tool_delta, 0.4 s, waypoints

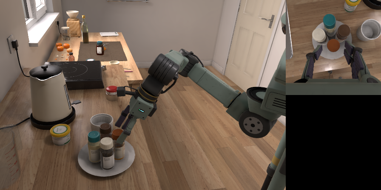R -48 459 604, -47 88 -1, -2 0 100, 66. Camera 574, 2 47 88, 100 -4 0

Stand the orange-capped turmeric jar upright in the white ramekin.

R500500509500500500500
